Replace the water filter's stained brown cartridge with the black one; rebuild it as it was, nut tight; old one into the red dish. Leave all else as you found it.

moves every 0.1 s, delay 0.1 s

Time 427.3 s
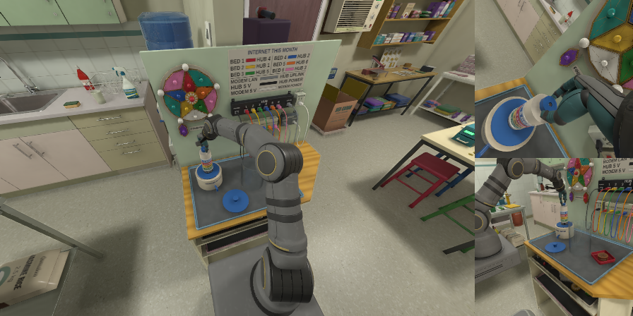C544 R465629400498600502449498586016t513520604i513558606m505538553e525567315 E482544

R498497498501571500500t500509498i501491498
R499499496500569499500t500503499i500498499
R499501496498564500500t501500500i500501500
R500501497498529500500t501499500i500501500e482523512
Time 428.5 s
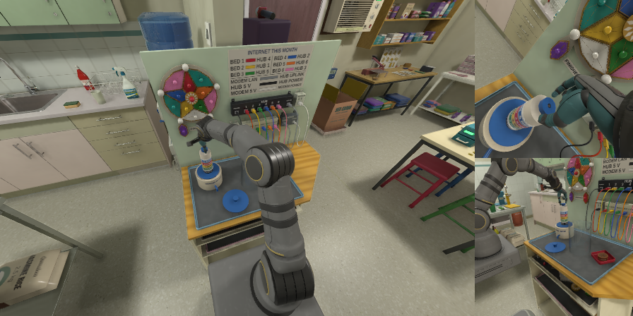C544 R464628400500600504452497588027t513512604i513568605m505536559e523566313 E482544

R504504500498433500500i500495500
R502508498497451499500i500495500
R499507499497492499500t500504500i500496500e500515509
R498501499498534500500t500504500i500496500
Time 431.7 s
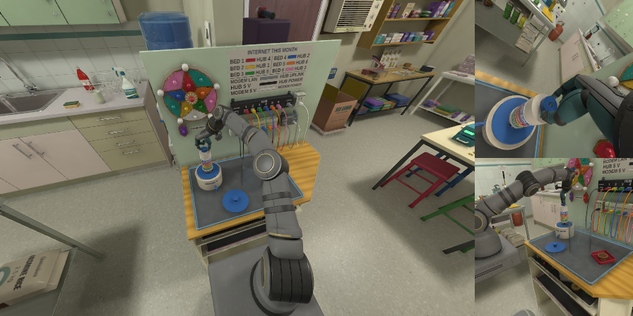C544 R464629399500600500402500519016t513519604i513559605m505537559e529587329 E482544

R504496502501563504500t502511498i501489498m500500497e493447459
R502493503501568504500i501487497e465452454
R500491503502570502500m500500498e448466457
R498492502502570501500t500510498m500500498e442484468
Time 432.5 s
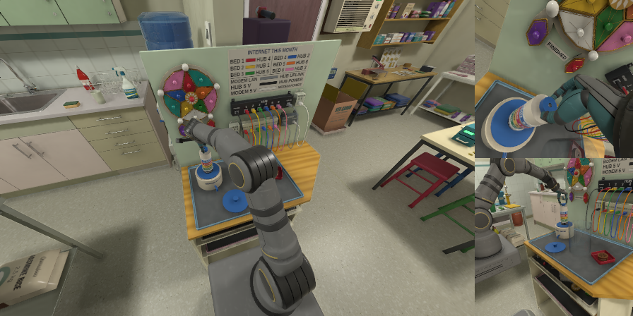C544 R464629399499600503516497599016t512519605i512558605m505537554e509568310 E482544

R500502498497516500500t502499500i500502500
R501501500498473500500t501498500i499501500
R502499500500442499500t500497500i500501500
R502497500503431499500t500494500i500505500m500500503
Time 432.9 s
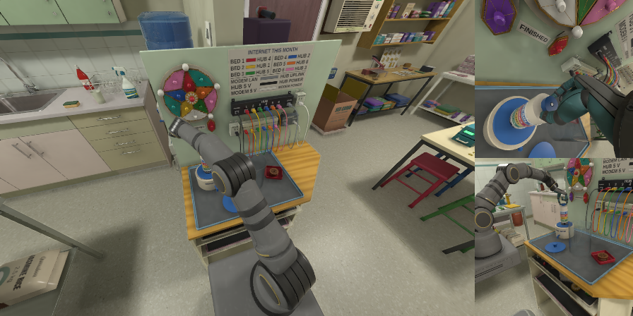C544 R464629399500600501546499589019t513518605i512562606m505537555e503574312 E482544

R501495502504430499500i501506500m500500505
R502493505504431500500i500503500m500500505
R504494505502431501500t499498500m500500504e561518533
R506496504500431503500t499503500i500498500m500500503
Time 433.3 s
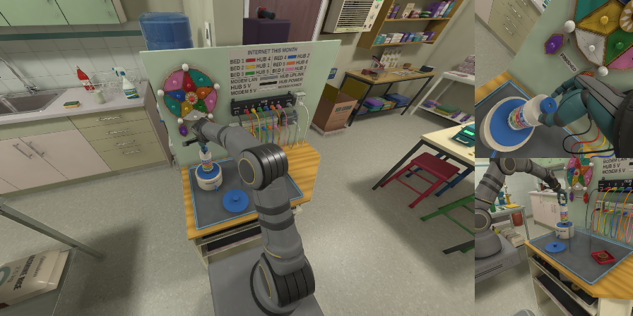C544 R464628399501600504465497594027t513513605i513567606m505537559e519565311 E482544

R506500502498431502500t499506500i500495500
R504505500497433500500t500506500i500495500
R501508498498464499500t500505500i500494500m500500501
R498506498498509499500t500505500i500494500
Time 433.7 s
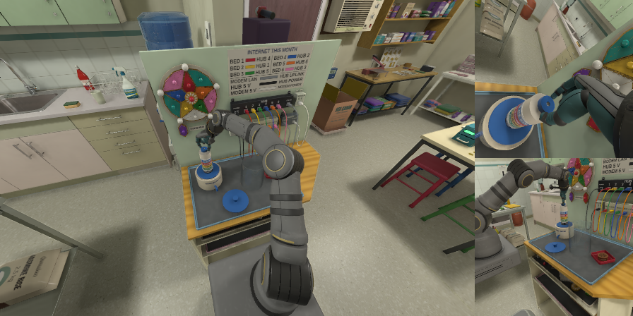C544 R465628400498600502408497538020t512517605i513563606m505537562e533580326 E482544

R499498499499548500500t500505500i500499500
R502494500500566503500t501503499i501496499
R502492501501571504500t503508498i501492498m500500498
R500491502502571504500t503512497i501487497m500500497
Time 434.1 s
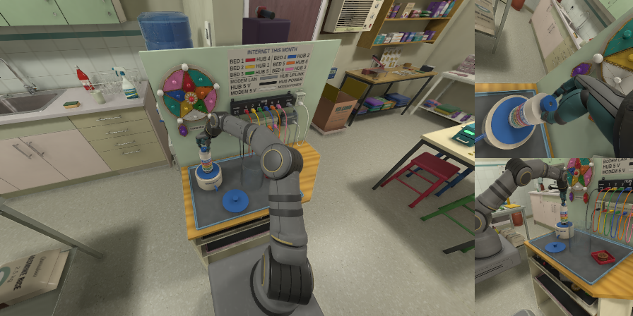C544 R464629399499600501423499564017t511519605i513561606m505537562e531573321 E482544

R498491501503571502500t503512497i501487497
R497495499503571500500t503513497m500500497e444504484
R497497497502571499500t502507499i501494499m500500499e448521499
R497499497500569500500t500501500i500501500m500500501
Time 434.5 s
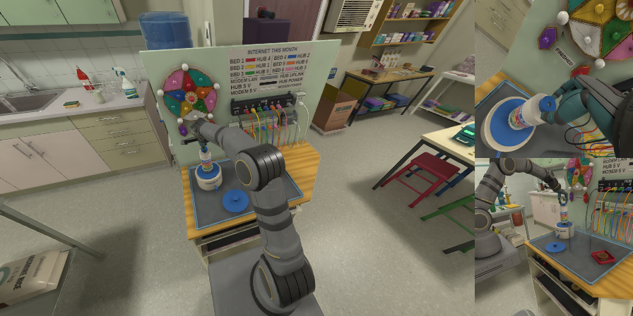C544 R465629399499600502497498600016t511519605i512558605m505537559e513566309 E482544

R498500497498553501500t501499500i501502500
R499501499498510501500t501499500i500502500
R501500501499467500500t501498500i500501500m500500501
R502498501502439499500t500497500i500501500
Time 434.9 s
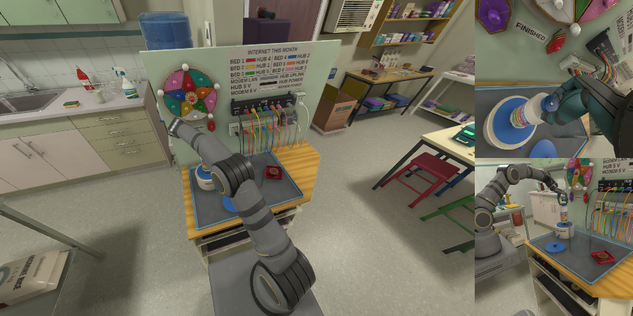C544 R464629399500600501550499587019t511518605i512563606m505537560e504573312 E482544

R502496500504431499500t501494500i501505500m500500501
R501493502504430499500i500504500m500500501
R502491505503430500500m500500501
R505495505502431502500m500500501
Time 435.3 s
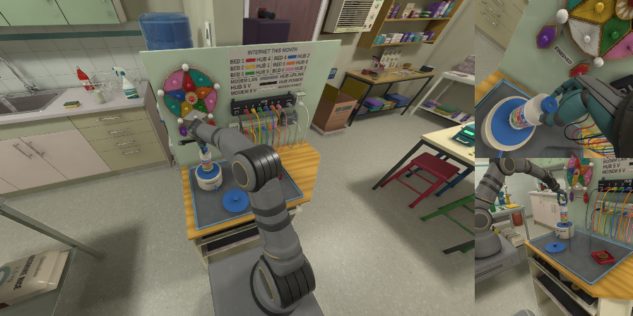C544 R464629399500600503481497598025t512514605i513566606m505537561e516565310 E482544

R508499504500432504500t500504500i500497500e559540544
R506501501499435502500t500506500i500495500e537552546
R500502501498439498500i500495500e502561543
R496504499498452496500t500505500i500494500
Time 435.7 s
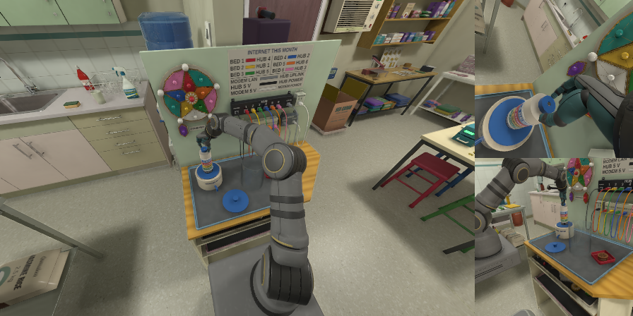C544 R465628400497600503415496553023t512515605i513564606m505537562e534575322 E482544

R497505498498471497500t500505500i500494500
Rt500502500i500494500
R501501499i500497499
Rt501505499i501492498
